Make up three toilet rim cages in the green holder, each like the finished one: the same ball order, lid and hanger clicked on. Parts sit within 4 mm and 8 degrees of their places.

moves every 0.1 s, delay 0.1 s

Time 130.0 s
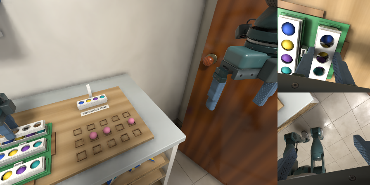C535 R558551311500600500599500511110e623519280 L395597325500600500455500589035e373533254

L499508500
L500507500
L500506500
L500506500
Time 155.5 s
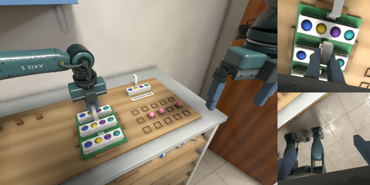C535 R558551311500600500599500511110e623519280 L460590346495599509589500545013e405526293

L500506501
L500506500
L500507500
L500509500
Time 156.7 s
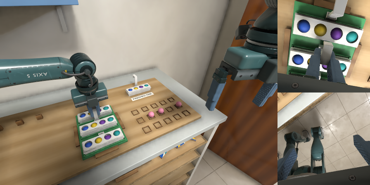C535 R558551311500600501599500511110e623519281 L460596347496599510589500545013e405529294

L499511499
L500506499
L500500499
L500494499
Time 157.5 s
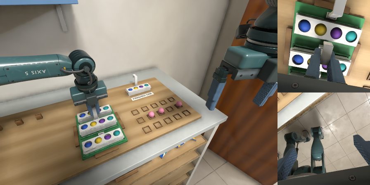C535 R558551311500600500599500511110e623519280 L460594346496600508589500545013e406528293

L500503500
L500505500500500500519
L500504499
L500502499
hold
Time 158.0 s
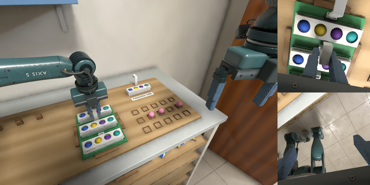C535 R558551311500600500599500511110e623519280 L460595346496600508589500545028e405529294

hold
hold
L500493500
L499484500
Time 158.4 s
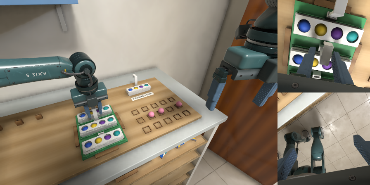C535 R558551311500600500599500511110e623519280 L460594346496600508589500545032e405529293

L497475500
L492470499500500500506
L478473497
L462480494
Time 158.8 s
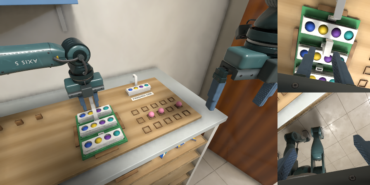C535 R558551311500600500599500511110e623519280 L455583346496600509589500545038e402524290

L452488493499499500500e471496475
L448495492e470501473
L447500492499500500500e472504473
L446503492
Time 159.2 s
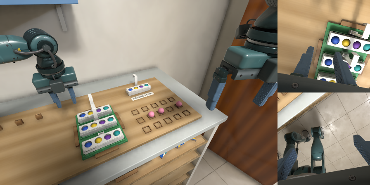C535 R558551311500600500599500511110e623519280 L433579342496600508589500545038e389524279

L446505492499500500500
L446506492
L447508492
L448509492499499500500
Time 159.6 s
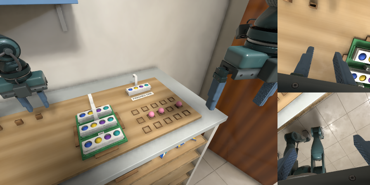C535 R558551311500600500599500511110e623519280 L410582339497600507589500545038e380528267

L447510492
L448510492e490504482
L448512492
L449513493499500500500
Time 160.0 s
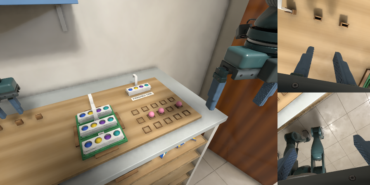C535 R558551311500600500599500511110e623519280 L384587335497600506589500546038e375531258

L452514493
L457514493
L470513495
L483511498
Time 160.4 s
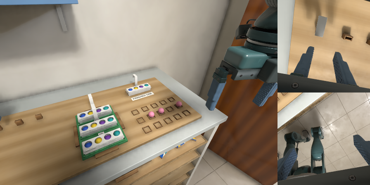C535 R558551311500600500599500511110e623519280 L368593333498600505589500546038e373535255

L493506499
L498502500
hold
hold
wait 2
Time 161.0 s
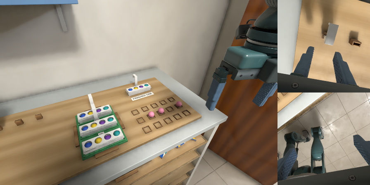C535 R558551311500600500599500511110e623519280 L366594333497600505589500546038e373535255

L501500500
hold
hold
hold
L498501504
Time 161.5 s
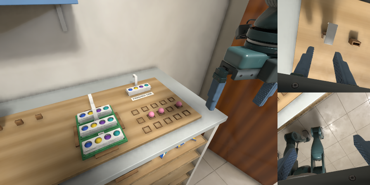C535 R558551311500600500599500511110e623519280 L367594333497600505589500546038e373535255

L496502508
L494503513
L493504515
L495506511
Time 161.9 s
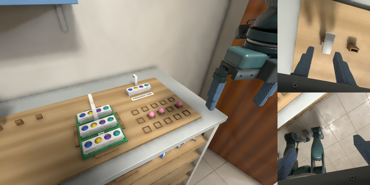C535 R558551311500600500599500511110e623519280 L364596338497600505589500546038e375536260

L498508505
L499505501
hold
hold
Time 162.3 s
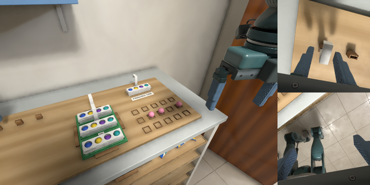C535 R558551311500600500599500511110e623519280 L364598339497600505589500546038e376536262

L500500500500501500470
hold
hold
hold
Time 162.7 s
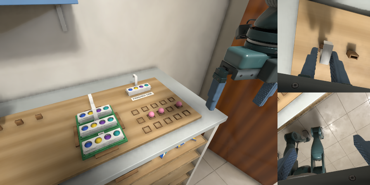C535 R558551311500600500599500511110e623519280 L364598339497600505589500545015e376536262

hold
L500501500
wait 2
L500493501
L500486501
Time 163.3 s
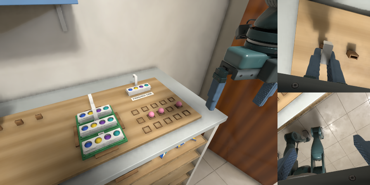C535 R558551311500600500599500511110e623519280 L364597339497600505589500545013e376536262

L504480500
L510480499
L525483499
L538487497501500500500e498492494
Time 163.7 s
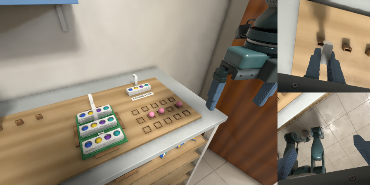C535 R558551311500600500599500511110e623519280 L369589339497600505589500545013e376534261

L546491496e499491495
L551493495
L552494495
L553495496
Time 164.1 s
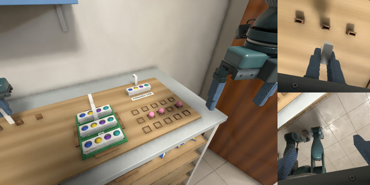C535 R558551311500600500599500511110e623519280 L390585337496600506589501545013e376531260

L554496496501500500500
L554497495
L553497495
L552498495e512491518
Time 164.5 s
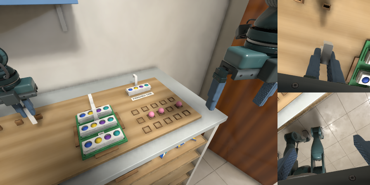C535 R558551311500600500599500511110e623519280 L414584335496600507589501545013e379529265

L553498495e515490521
L554499495e517490522
L554500496501500500500
L553501496
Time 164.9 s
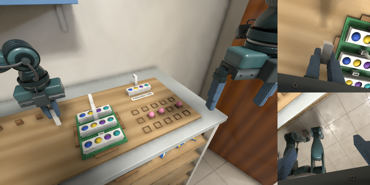C535 R558551311500600500599500511110e623519280 L437583332495600507589501545013e386524275

L553502495
L552504495
L548507496
L542509496501500500500
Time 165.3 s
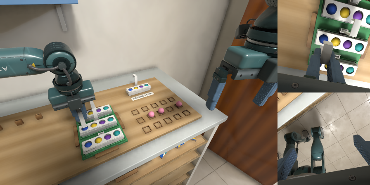C535 R558551311500600500599500511110e623519280 L460585330495600508589501545013e398523287

L529511497e519499514
L517511499
L506506500
L501502500
